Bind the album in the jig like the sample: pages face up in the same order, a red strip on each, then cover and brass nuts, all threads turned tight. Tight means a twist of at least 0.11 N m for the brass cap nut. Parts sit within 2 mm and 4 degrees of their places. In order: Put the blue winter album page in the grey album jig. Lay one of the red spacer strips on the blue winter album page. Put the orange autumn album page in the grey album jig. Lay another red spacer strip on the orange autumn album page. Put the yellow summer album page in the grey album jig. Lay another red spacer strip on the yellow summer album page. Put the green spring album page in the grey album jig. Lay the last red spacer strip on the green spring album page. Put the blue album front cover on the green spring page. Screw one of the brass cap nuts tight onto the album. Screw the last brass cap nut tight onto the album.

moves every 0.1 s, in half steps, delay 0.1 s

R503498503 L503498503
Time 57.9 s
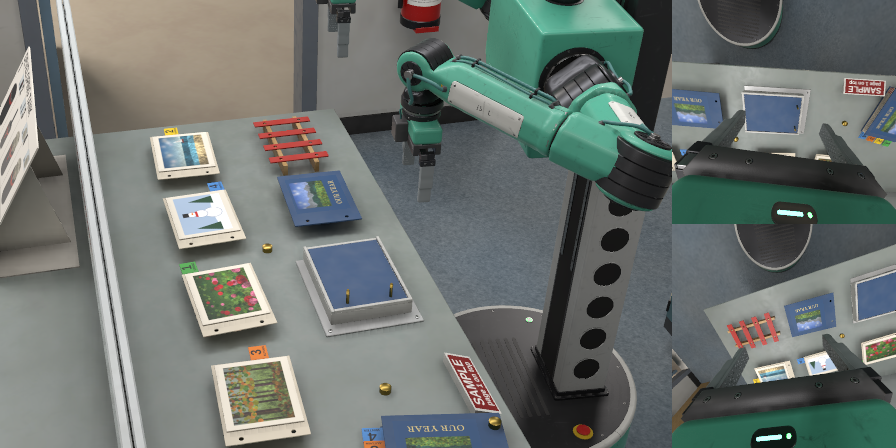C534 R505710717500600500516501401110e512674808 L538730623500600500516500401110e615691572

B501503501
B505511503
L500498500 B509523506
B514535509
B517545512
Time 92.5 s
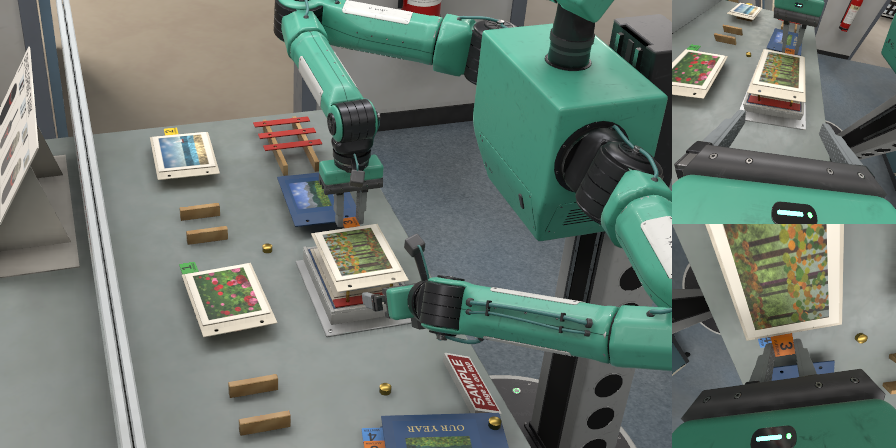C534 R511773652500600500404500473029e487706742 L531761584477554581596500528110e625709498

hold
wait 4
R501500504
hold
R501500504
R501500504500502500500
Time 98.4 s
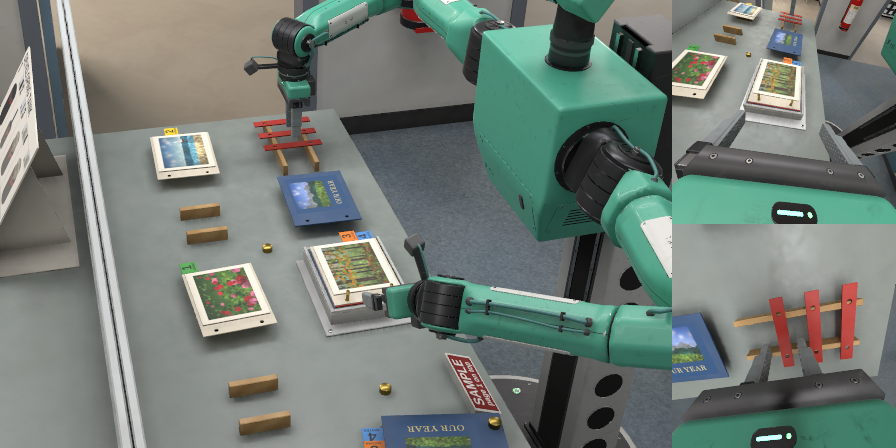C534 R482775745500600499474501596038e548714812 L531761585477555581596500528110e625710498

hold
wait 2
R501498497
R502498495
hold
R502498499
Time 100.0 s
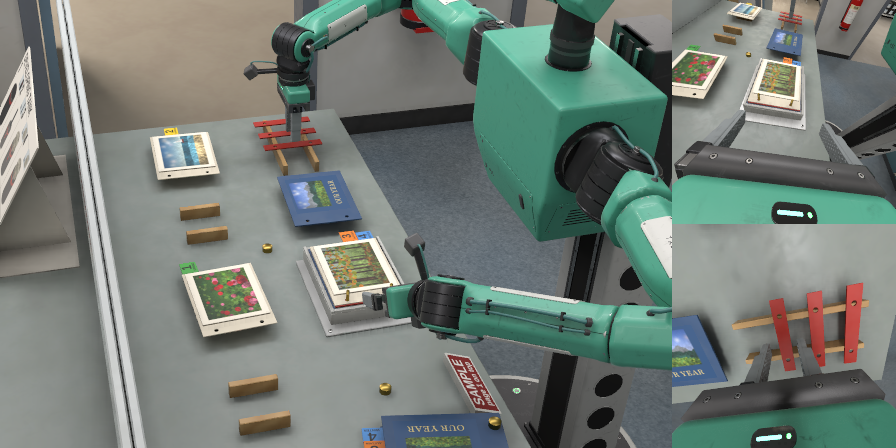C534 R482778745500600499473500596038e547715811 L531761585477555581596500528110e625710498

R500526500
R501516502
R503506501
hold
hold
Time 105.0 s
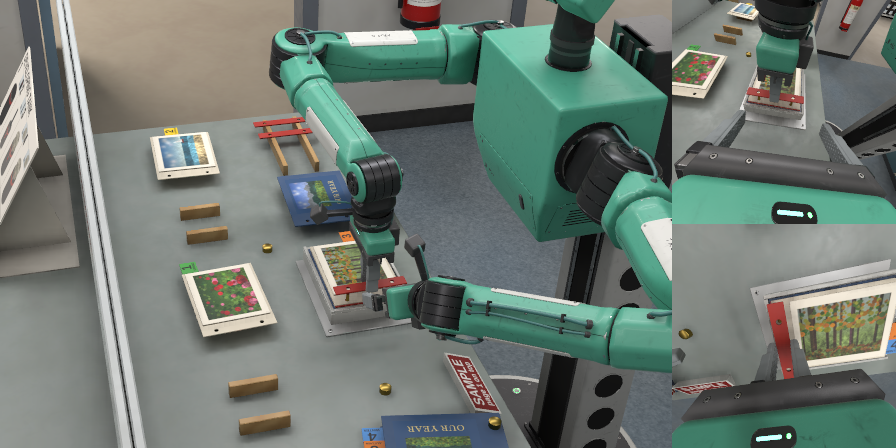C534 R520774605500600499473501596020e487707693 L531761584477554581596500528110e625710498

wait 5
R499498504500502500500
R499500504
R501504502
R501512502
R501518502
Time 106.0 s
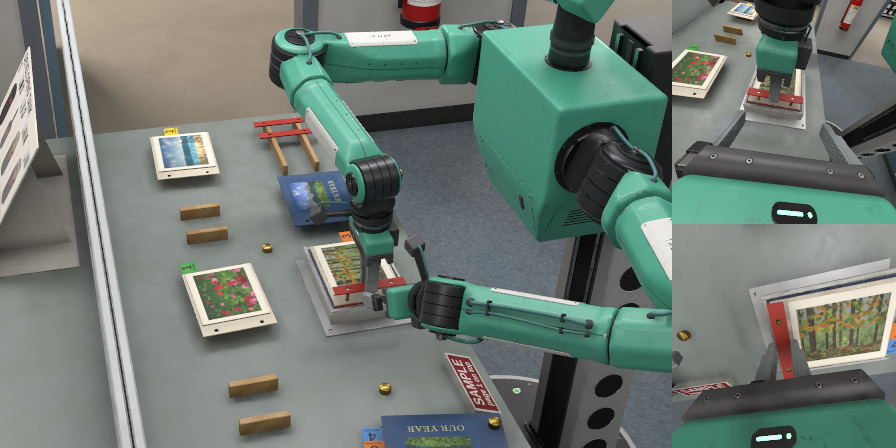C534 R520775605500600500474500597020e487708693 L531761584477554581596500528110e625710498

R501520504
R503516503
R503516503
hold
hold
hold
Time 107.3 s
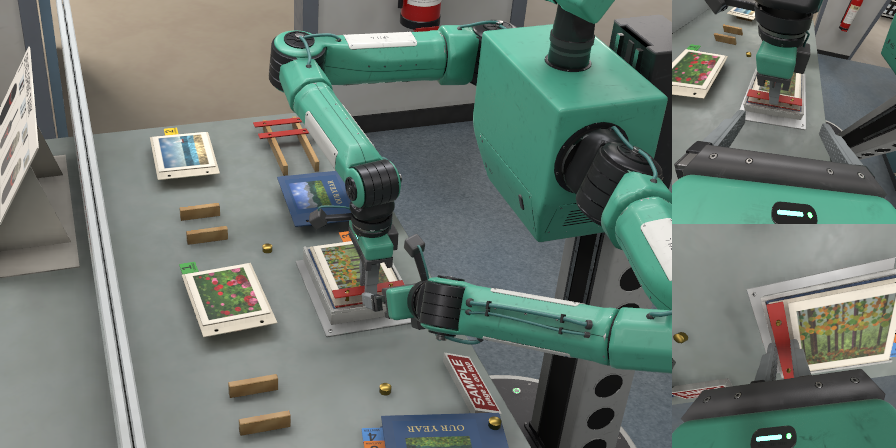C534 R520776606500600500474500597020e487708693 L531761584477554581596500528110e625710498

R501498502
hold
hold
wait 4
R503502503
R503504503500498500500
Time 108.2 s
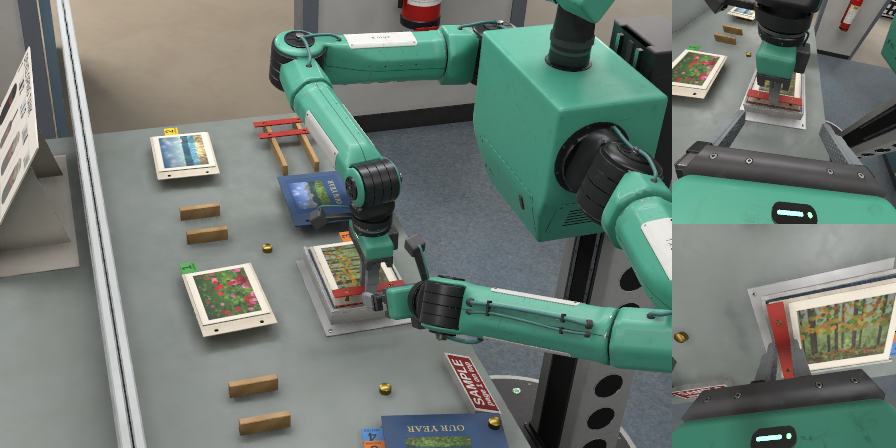C534 R520776605500600500474500597020e487708693 L531761584477554581596500528110e625710498

R501506502
R501508502
R501510502
R503508501
hold
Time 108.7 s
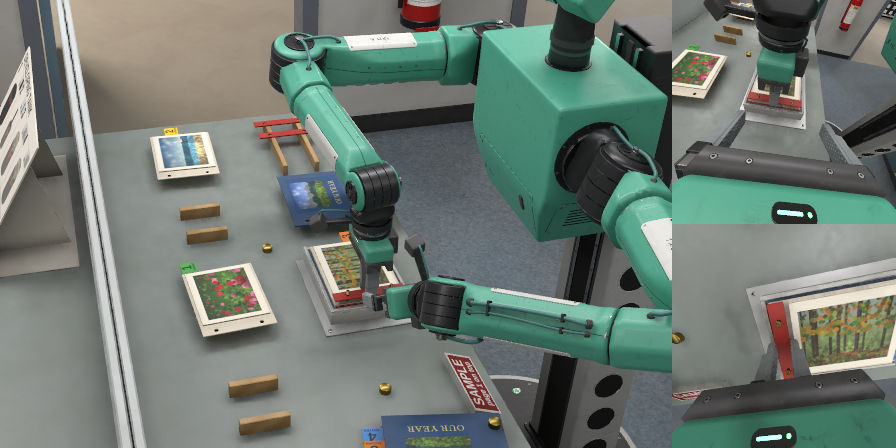C534 R520778605500600500473500596020e487710692 L531761584477554581596500528110e625710498

R501500504
hold
hold
hold
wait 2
R501498502500500500510
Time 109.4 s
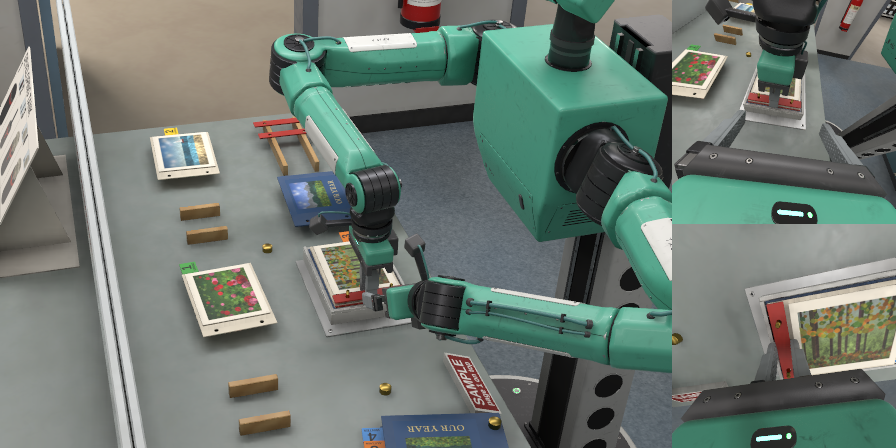C534 R520779606500600500473500596020e487710692 L531761584477554581596500528110e625710498

R501498502500500500509
hold
hold
R503494501
R503488501
R499480504500500500521
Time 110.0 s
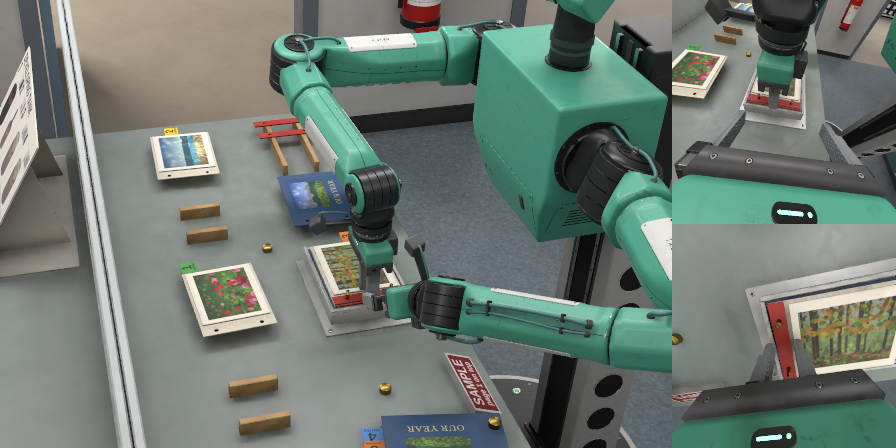C534 R520779605500600500473500596029e487710692 L531761584477554581596500528110e625710498

R497474510500498500500e499478509
R488470521500494500500e497476520
R477470538500490500500e492484539
R463474557500484500500
R451484577498480501500
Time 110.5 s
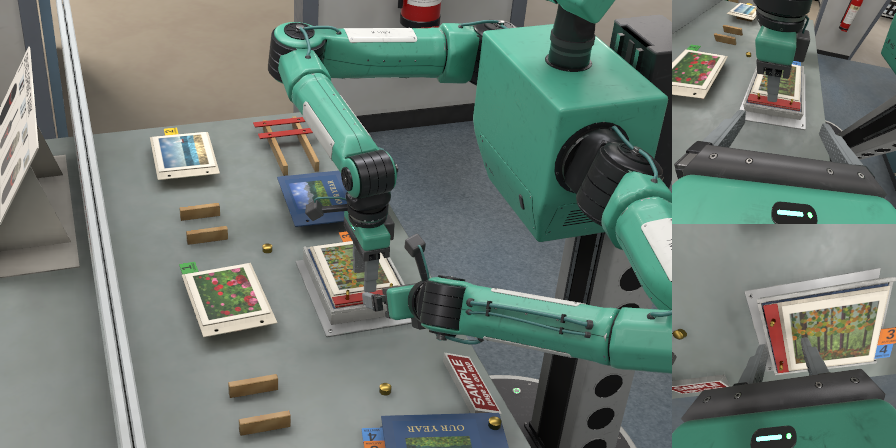C534 R516772611500600500468500595050e485705701 L531761584477554581596500528110e625710498

R441492591498476501500
R435498599500472500500
R432500602500470500500
R432500602500470500500
R430500603500470500500
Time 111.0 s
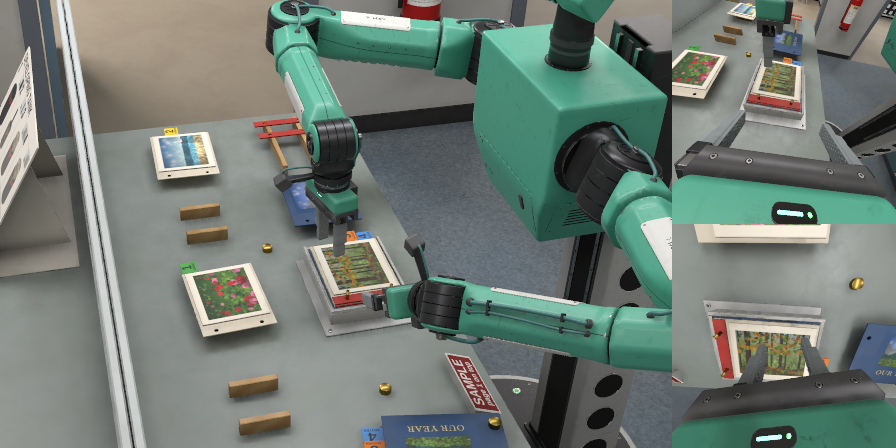C534 R501771633500600499448501586050e484705725 L531761585477554581596500528110e625710498

R430500603501470502500e520500601
R429500601501470502500e525496595
R431500600500470500500
R429500601500470500500
R430500603501470502500
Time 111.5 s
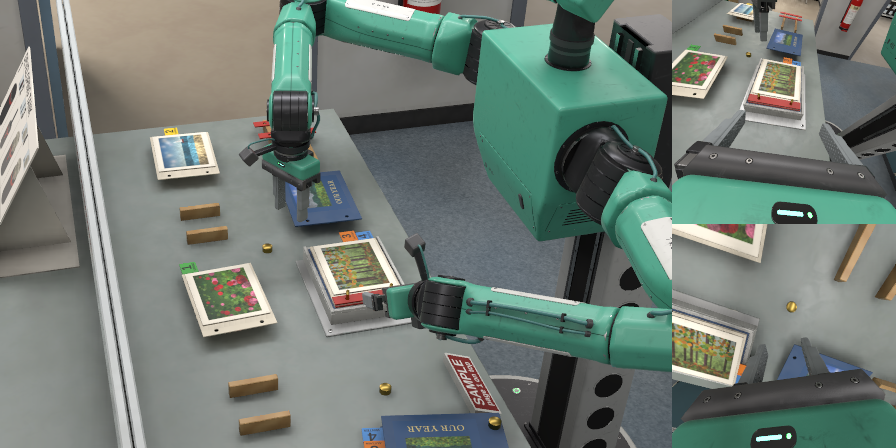C534 R482771660500600500427500568050e490706753 L531761584477554581596500528110e626710498

R429500601499470503500
R429500601498472501500
R431500600500470500500e536500560
R430500603501470502500
R429500601501470502500
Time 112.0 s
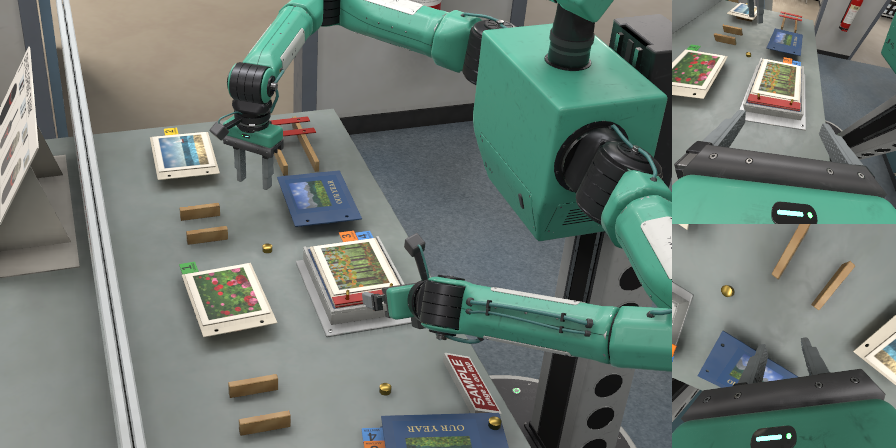C534 R461772689500600499410501544050e502708775 L531761585477554581596500528110e625710498

R429500601501470502500
R429500601501470502500
R429500601501470502500e519502523
R429500601501470502500e514498516
R429500601501470502500
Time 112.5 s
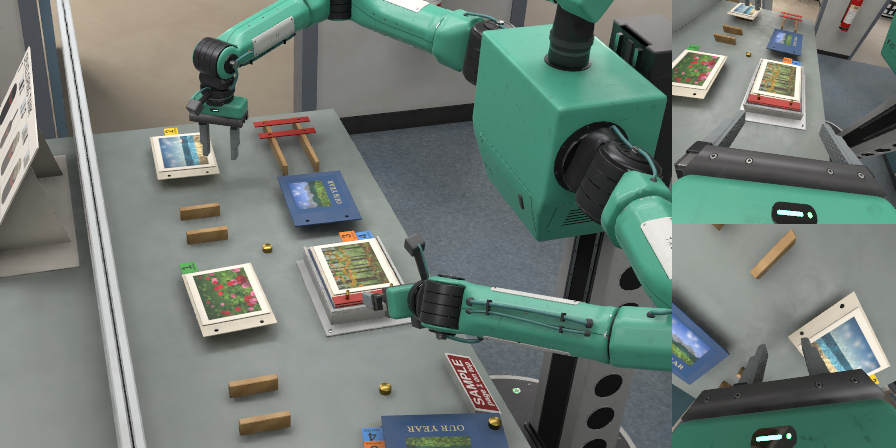C534 R442772717500600499402501518050e508709784 L531761585477554581596500528110e625710498

R431500600501470502500
R429498601501470502500
R429500601501470502500
R432500596501472504500
R441502584501476504500
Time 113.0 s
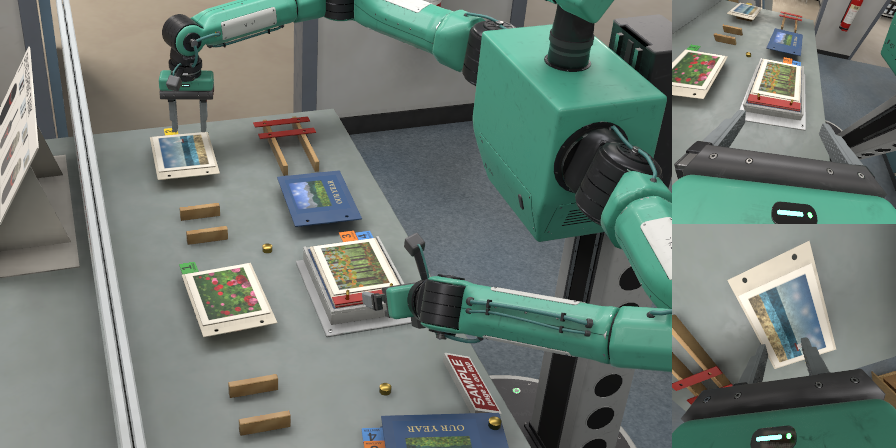C534 R423773744501600499400501491050e507711783 L531761585477555581596500528110e626710498

R452504568501480502500e481500475
R468506547503484501500
R480506526503490501500
R491508512
R497504503
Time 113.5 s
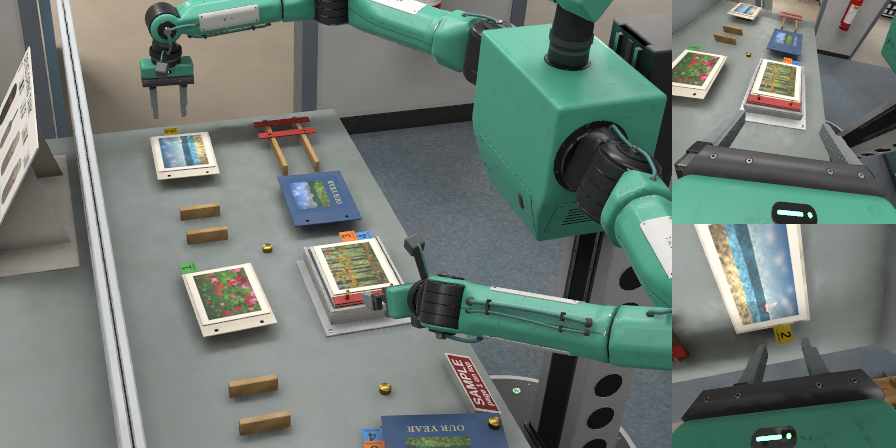C534 R414774757501600500403501477050e504712779 L531761585477555581596500528110e625710498

hold
hold
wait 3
R504498499
hold
hold
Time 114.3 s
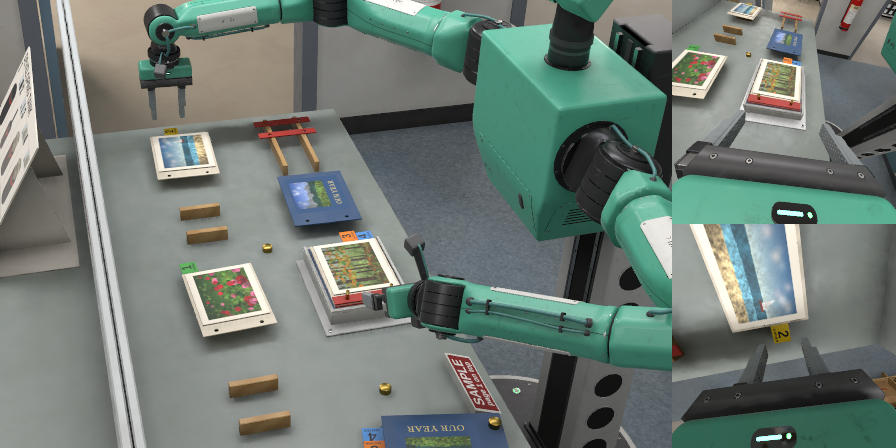C534 R413775757500600500403500477050e504712779 L531761585477555581596500528110e625710498

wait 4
R504504499
R506514498
R508524497
R508530497498498501500
R506528498
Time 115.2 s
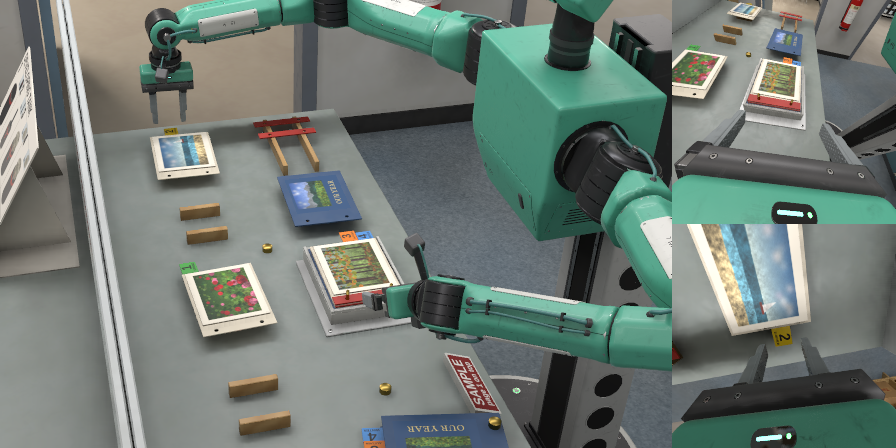C534 R414778757500600500403500477050e504713779 L531761585477555581596500528110e625710498

R504522499
R504516499
R504510499
hold
hold
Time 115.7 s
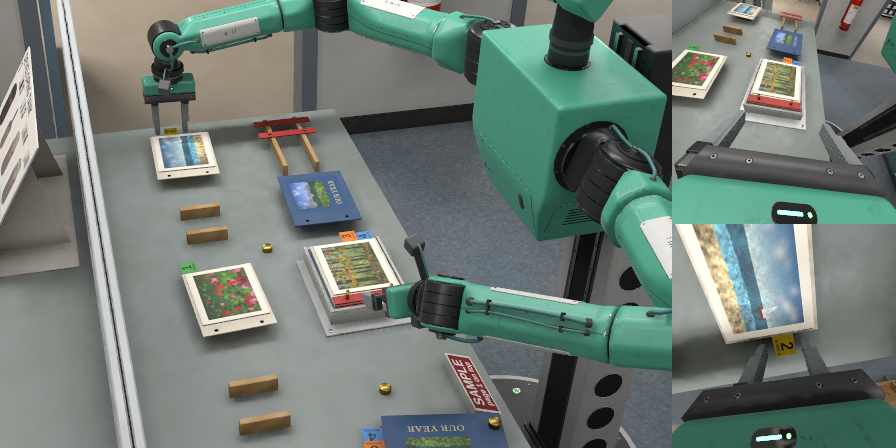C534 R414784757500600499403500476050e505715779 L531761585477555581596500528110e625710498

R503498501500500500460
R503498501500500500460
R502498499500500500460
hold
hold
hold
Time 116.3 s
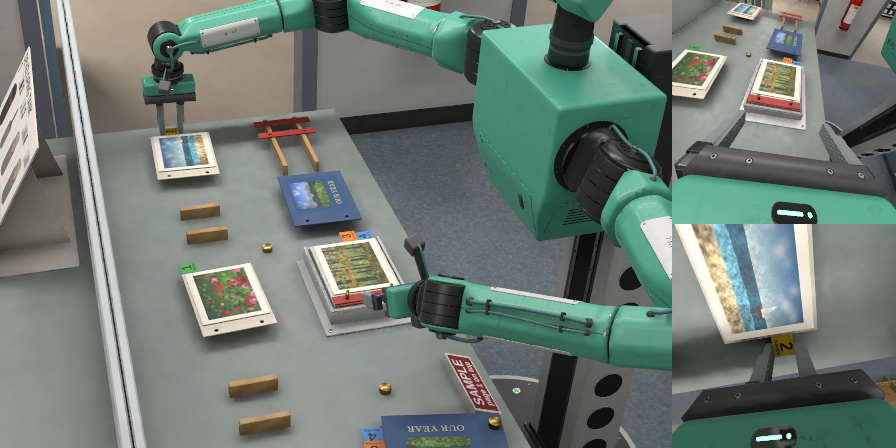C534 R414785757500600499403500476029e504716779 L531761585477555581596500528110e625710498

R503490501
R502482499
R507472495
R512466487
R527460474
R540458456
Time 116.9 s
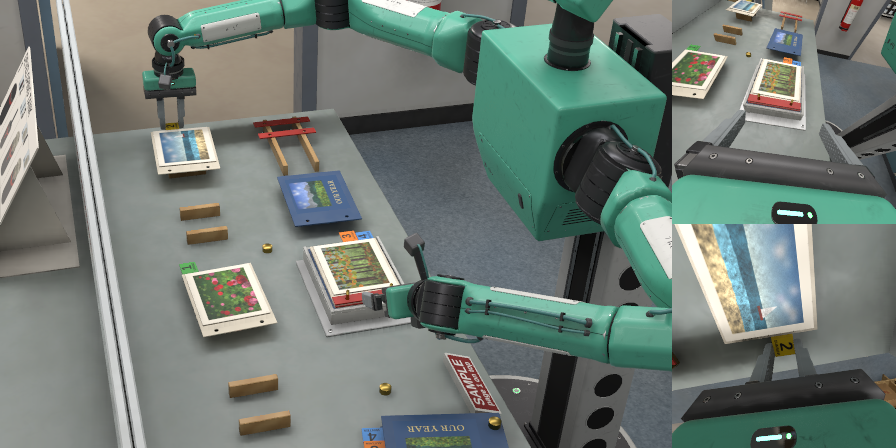C534 R415780756500600500403500476029e505714781 L531761585477555581596500528110e625710498

R556464436
R570474421
R578484409e513490514
R583490405e510490509
R586496402499498498500e503496503
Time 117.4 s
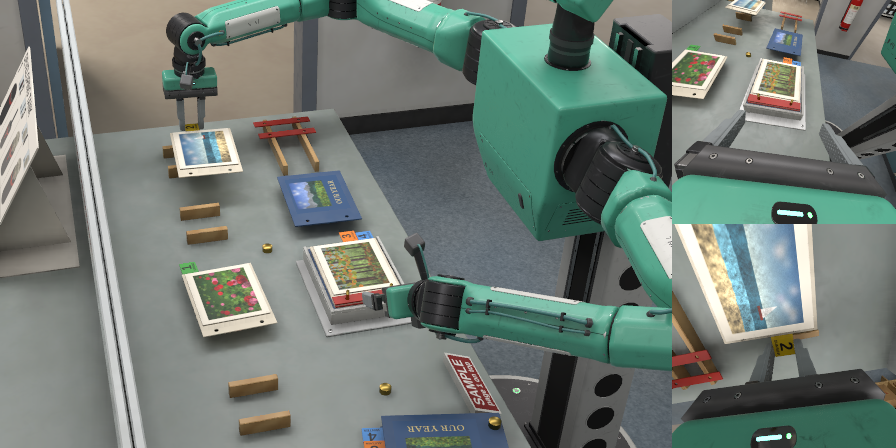C534 R432772736499600500403499476029e511710787 L531761585477555581596500528110e625710498

R586498402e497500497
R586498402e490494489
R586500402
R586500402499500496500
R585498403
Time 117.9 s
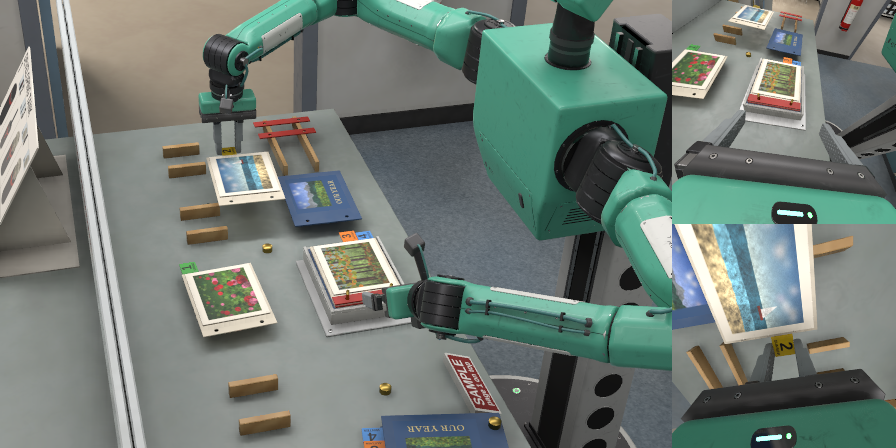C534 R454772710499600500403499475029e509709784 L531761585477555581596500528110e625710498

R585498403
R585500404
R585500404499498498500e460494446
R585498404e459490436
R583498405e455492427 Le494502502
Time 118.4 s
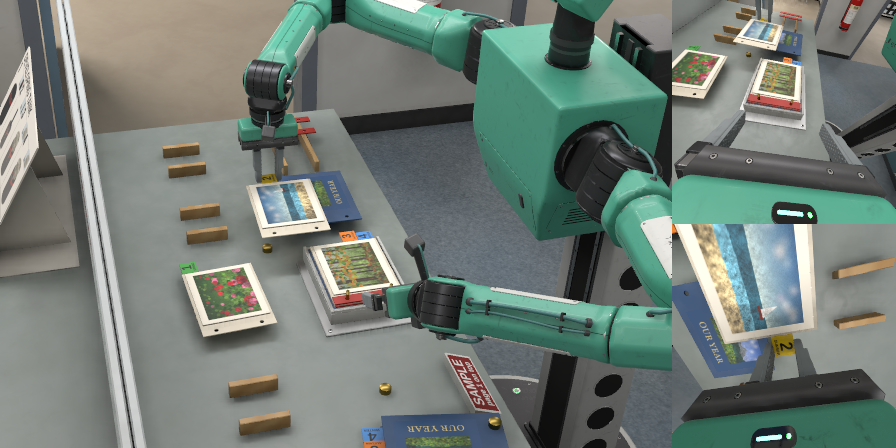C534 R476772684500600500403500474029e499708772 L531761585477555581596500528110e625710498

R583498405e456500422
R581494406e457494413
R578502413e462498409
R565502426
R554502441
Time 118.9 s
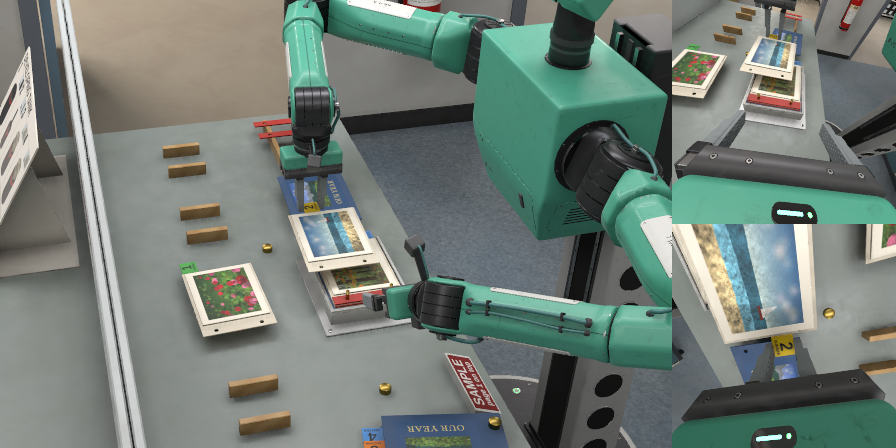C534 R496772659500600500403500474029e489707749 L531761584477554581596500528110e625710498

R539504461499498498500
R524506477
R510504492
R502504499498500501500
hold
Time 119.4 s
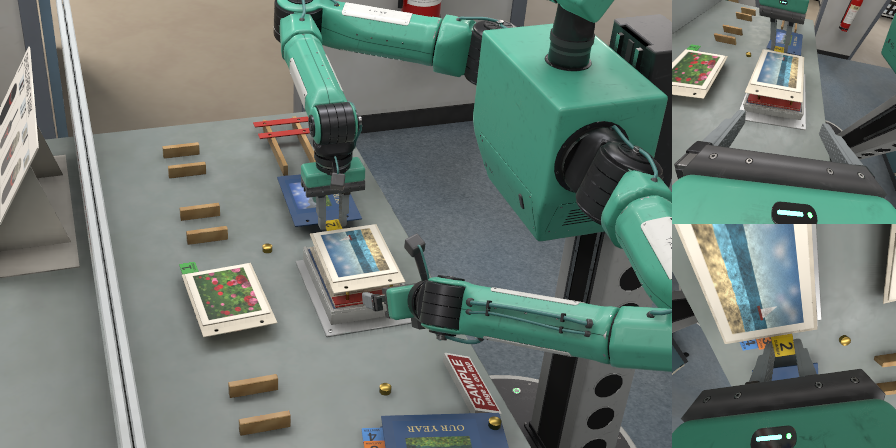C534 R503773651500600500404500474029e487708742 L531761584477554581596500528110e625710498

hold
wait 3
R502498506
hold
hold
hold
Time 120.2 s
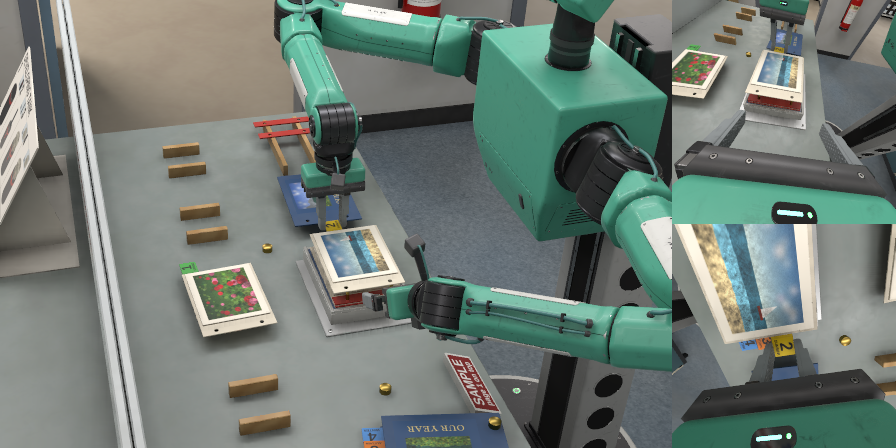C534 R503774651500600500404500474029e487708742 L531761584477554581596500528110e625710498

hold
hold
hold
hold
hold
R503496501500498500500
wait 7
R503500503
R503502503
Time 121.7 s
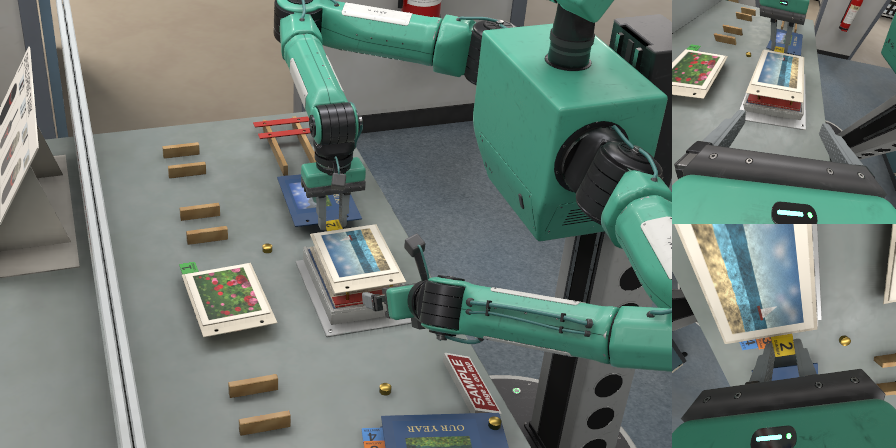C534 R503773651500600500404500473029e487708742 L531761584477554581596500528110e625710498

hold
R501504502
R501508502
R503514501
R503518503
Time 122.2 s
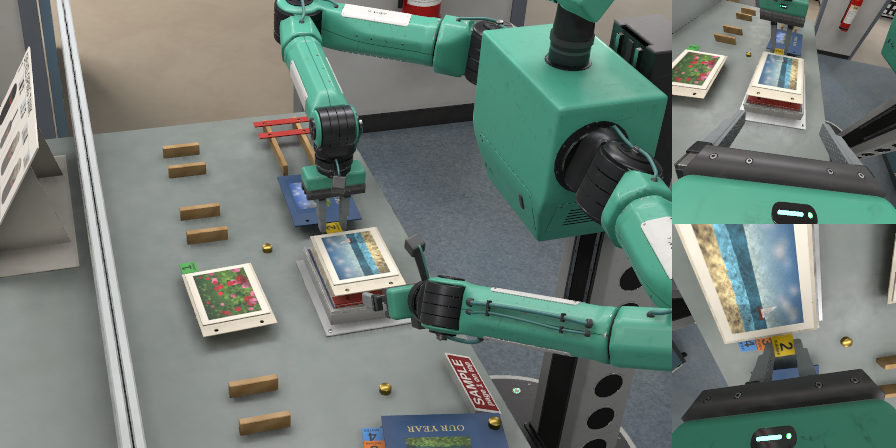C534 R503775651500600500404500473029e487709742 L531761584477554581596500528110e625710498

R503516503
R501512502
R501506502
hold
hold
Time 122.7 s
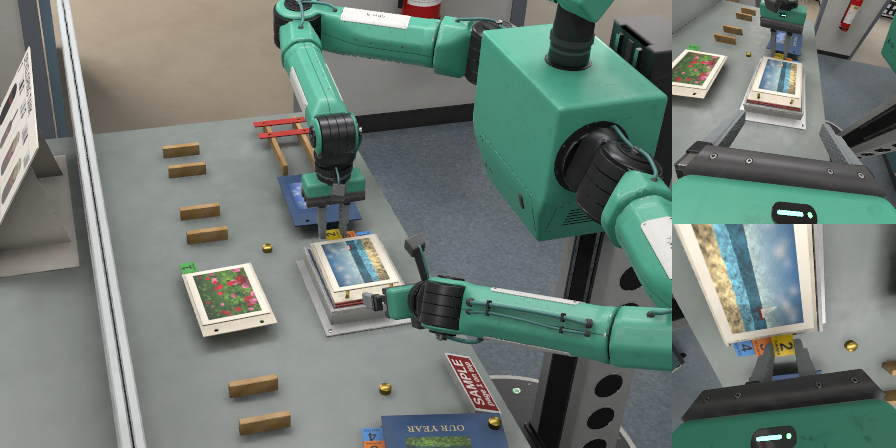C534 R503779651500600500404500473029e486711742 L531761584477554581596500528110e625710498

R503498501498500501510
R501498502498500501509
hold
hold
hold
R503492503
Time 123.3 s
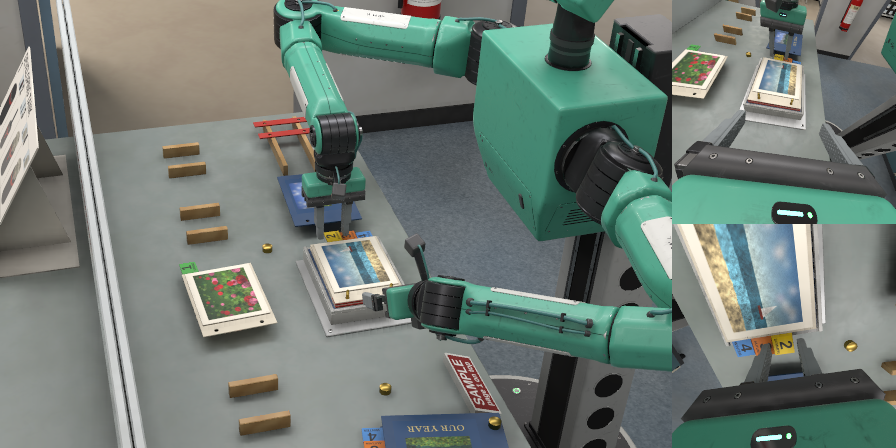C534 R503779651500600500404500473038e486711742 L531761584477554581596500528110e625710498

R501484504
R501476508500502500500
R497470516500506500500
R494470536500514500500
R489472559500524500500e520480559
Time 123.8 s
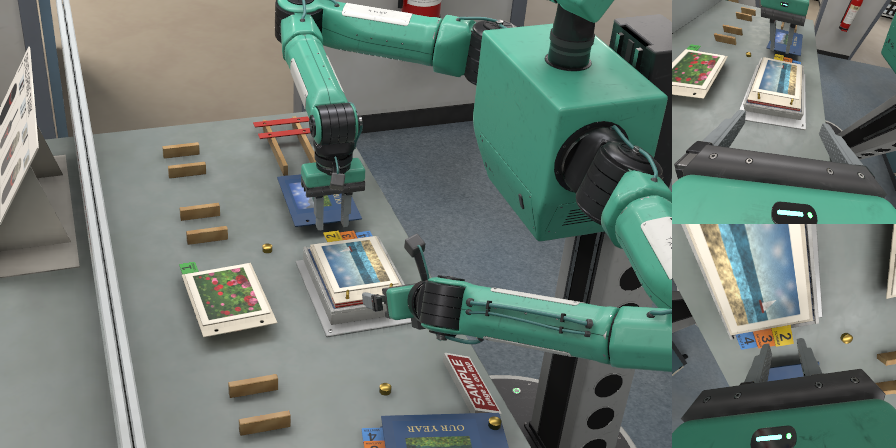C534 R503773654500600500403500478038e488708746 L531761584477554581596500528110e625710498

R483482584500534500500
R479490603500542500500
R477498616499548498500
R475500621500552500500
R473502622502552499500e577504611
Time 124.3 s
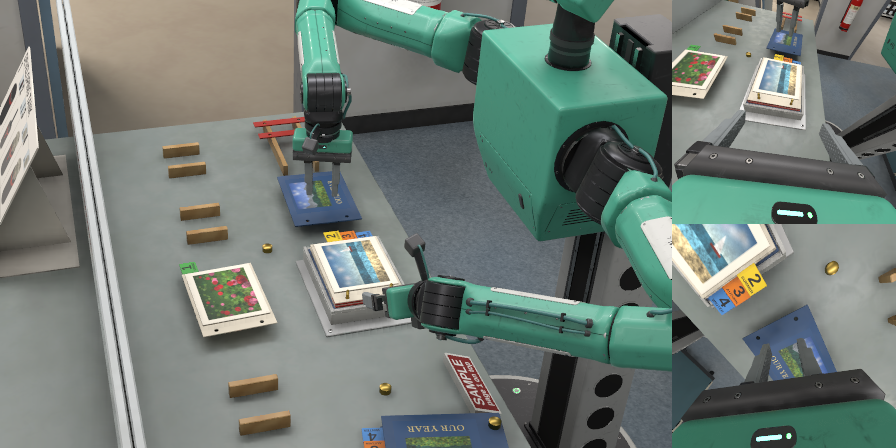C534 R497771678500600499401500512038e497707768 L531761585477554581596500528110e625710498

R473502622502552499500
R473502622500552500500
R473502622500552500500
R471502623502552499500
R471502623502552499500
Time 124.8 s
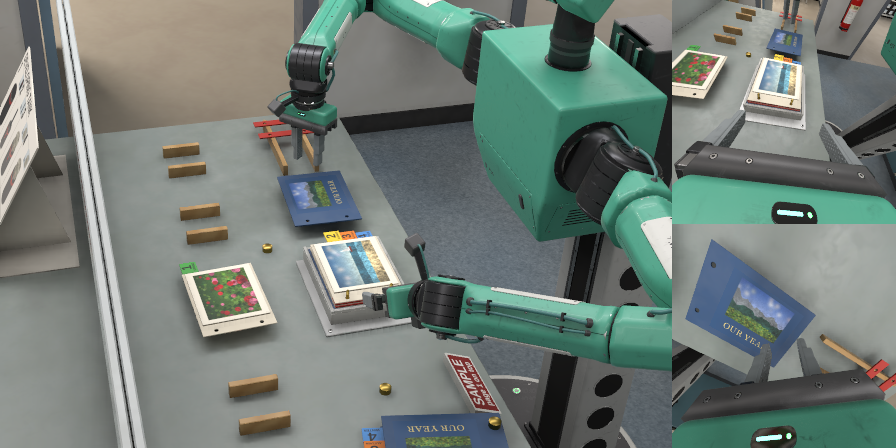C534 R489772714500600499421501561038e526711800 L531761585477554581596500528110e625710498

R473502622500552500500
R473502622500552500500
R473502617502550499500
R473504611503548501500
R477506593501540502500
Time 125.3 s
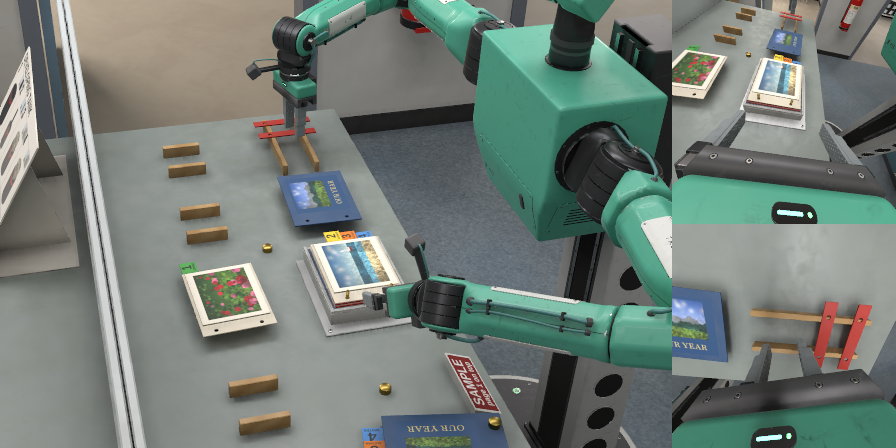C534 R482773746500600499457501590038e548714812 L531761585477555581596500528110e625710498

R483506574500530500500
R491506548502520499500
R497508527502512499500
R497506510
R501504502501502502500
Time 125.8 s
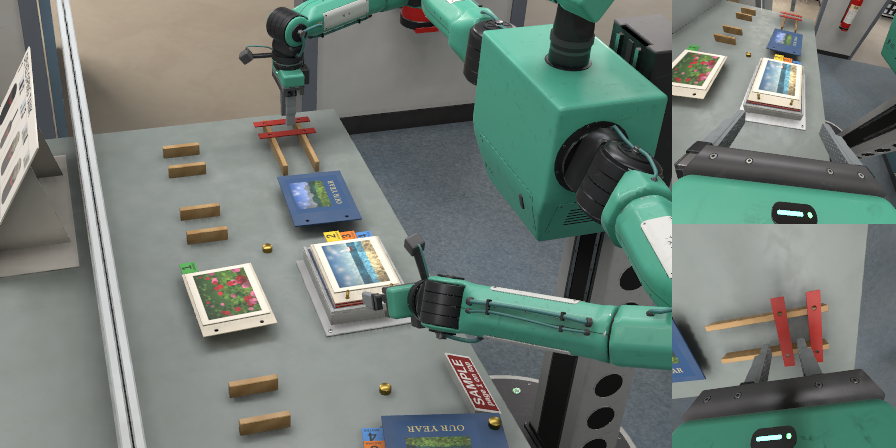C534 R479775758501600499473501596038e554715814 L531761585477555581596500528110e625710498

hold
hold
hold
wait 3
R501498497
hold
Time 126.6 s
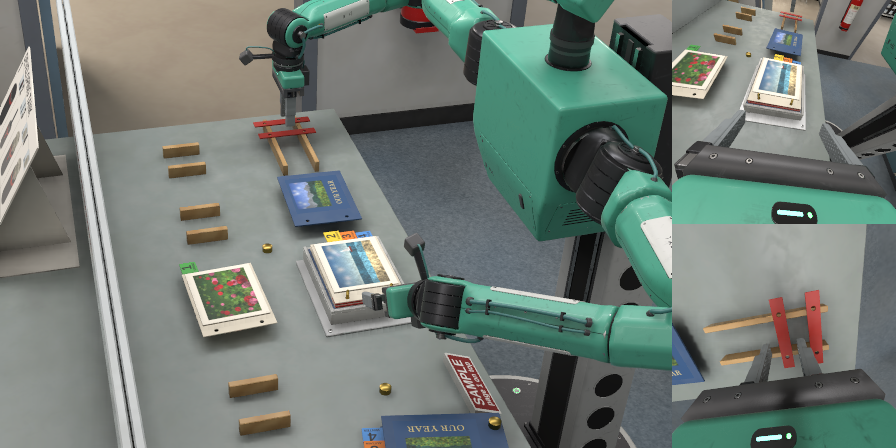C534 R479775758500600500473500596038e554715814 L531761585477555581596500528110e625710498

hold
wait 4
R500508500
R500518500
R499528498
R499534498
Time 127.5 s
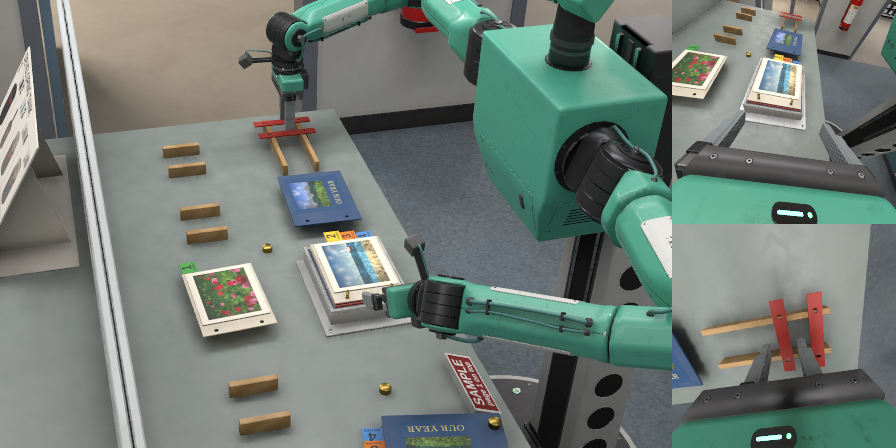C534 R478778758500600500473500596038e553715814 L531761585477555581596500528110e625710498

R502528499
R503516501
hold
R502500499
R502498499500500500462
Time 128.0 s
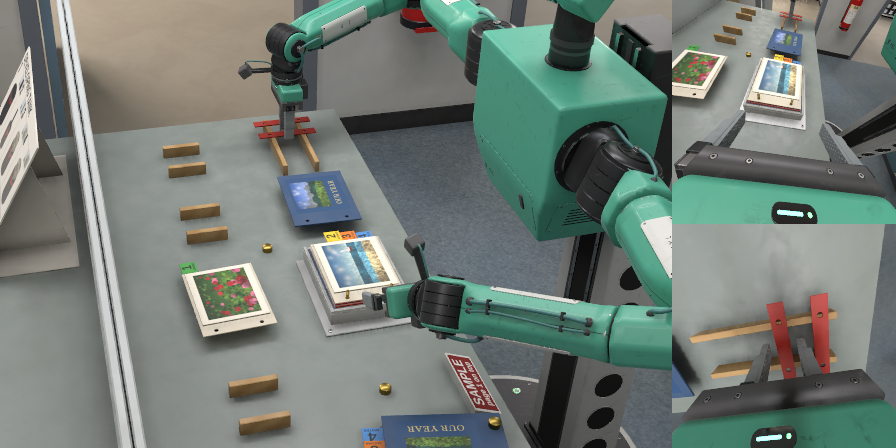C534 R478784758500600500473500596038e552715813 L531761585477555581596500528110e625710498

hold
hold
hold
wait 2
R502492499
R502484499
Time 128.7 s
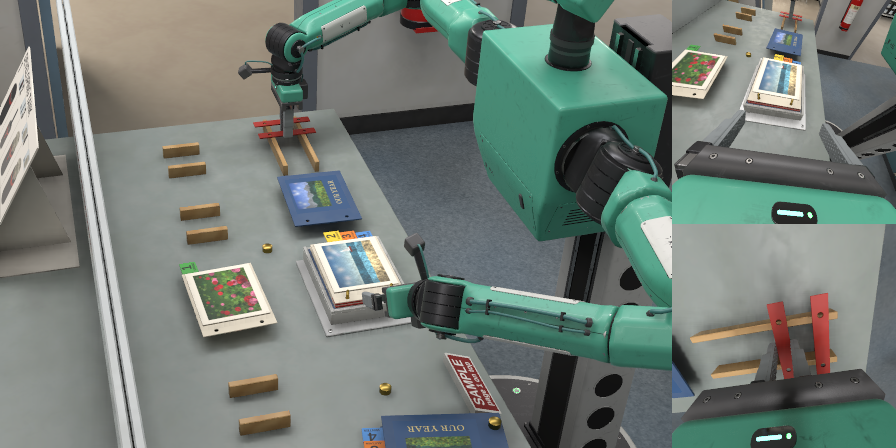C534 R478783757500600500473500596020e552715813 L531761585477555581596500528110e625710498

R503476497
R506468487
R511462471
R516462450
R523468426
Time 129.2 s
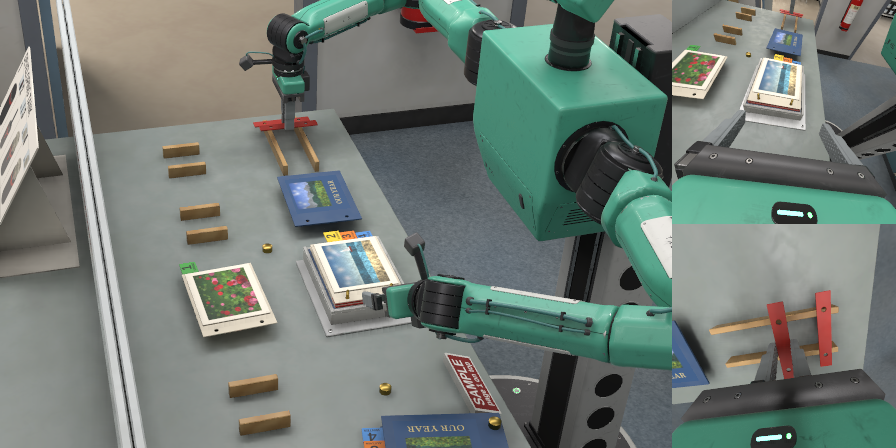C534 R479776753500600500474500596020e552715813 L531761585477555581596500528110e625710498

R528476405e446490479
R533486393e433484473 Le496492501
R534492386499500498500e423484461
R536496384e416488455
R536496384e412490448
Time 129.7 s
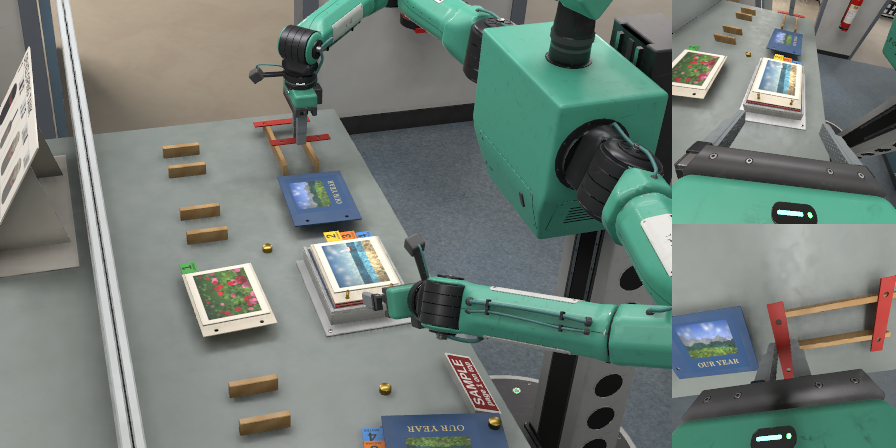C534 R487772726500600500474500596020e538712807 L531761585477555581596500528110e625709498

R534496386e407490435
R536498384e404486426
R536500384e404486415 Le498502501
R534500384500500500500e407486403
R532498387
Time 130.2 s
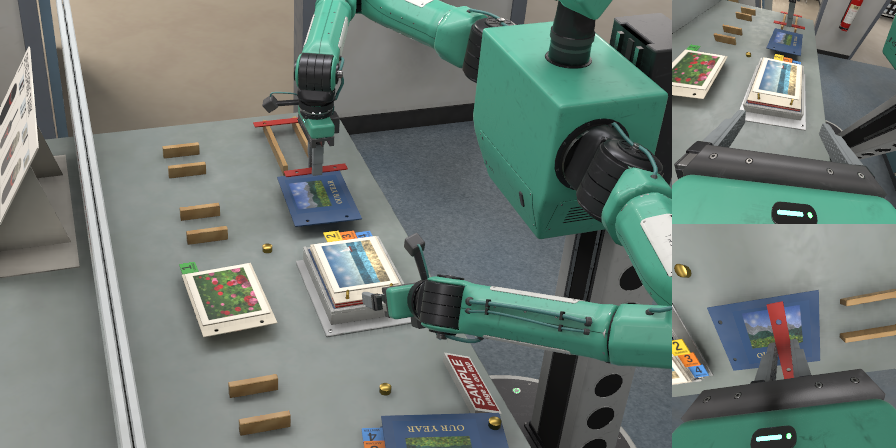C534 R495772695500600500473500596020e513709789 L531761585477555581596500528110e625709498

R534496386
R534498386
R532498385
R532498385e446494369
R534498384e455494372
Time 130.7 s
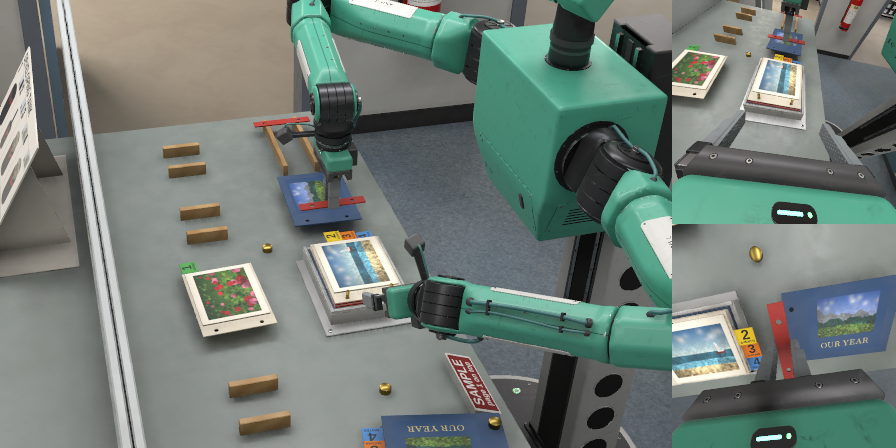C534 R504771660500600500474500596020e490707752 L531761585477555581596500528110e625710498

R532498387500502500500e465498370
R532500387e475500373
R532498385e485500372
R532498385e495502370
R531498389e503504376
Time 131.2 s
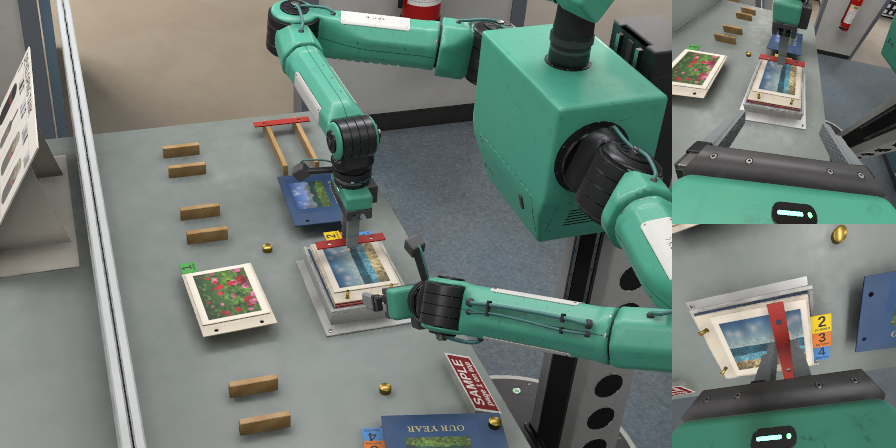C534 R512771632500600501474499597020e484706723 L531761584477554581596500528110e625710498

R531500394e509506387
R526502410e513506404
R520502429
R512504456
R507506476
